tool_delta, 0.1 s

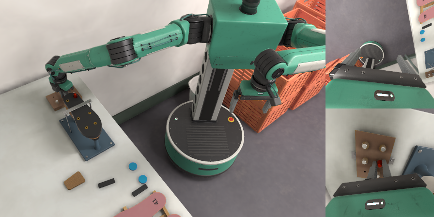R -417 1087 953, 0 100 0, 84 0 -54, 16. L 357 739 631, 0 100 0, -100 0 -4, 110. Base. Camera 1125, 6 77 64, 100 -7 0

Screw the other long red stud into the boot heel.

R500500496500500500493 L500500500500500500500 B500500500
